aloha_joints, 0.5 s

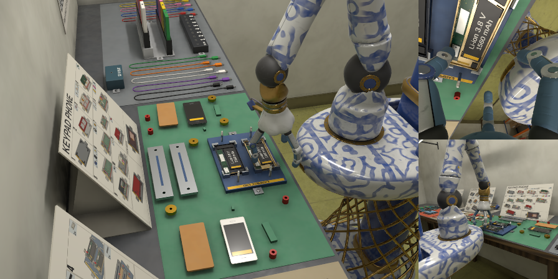R joints 22 10 29 144 -5 37 -164, 288 27 50, -16 1 -99, -98 9 16, 104, tips 0 -65 149, 50 29 147, -50 29 147. Torso joints 503. Base. Camera 662 822 768, -18 -77 -62, -97 23 -1
[0.391, 0.173, 0.505, 2.511, -0.090, 0.639, -2.855, 0.73, 0.000, -0.065, 0.149, 0.050, 0.029, 0.147, -0.050, 0.029, 0.147, 0.503, 0.000, 0.000, 0.000]

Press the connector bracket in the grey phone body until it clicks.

[0.406, 0.141, 0.515, 2.486, -0.054, 0.712, -2.892, 0.71, 0.000, -0.058, 0.147, 0.050, 0.029, 0.147, -0.050, 0.029, 0.147, 0.504, 0.000, 0.000, 0.000]
